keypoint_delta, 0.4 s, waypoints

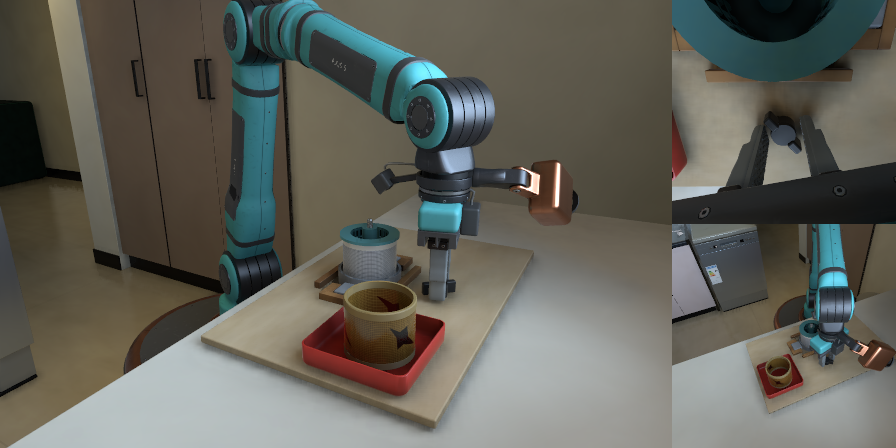R 133 293 601, 0 100 0, 31 0 95, 33. Camera 321, -1 32 95, 100 2 0

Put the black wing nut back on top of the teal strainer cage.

R500500500506500519493500481
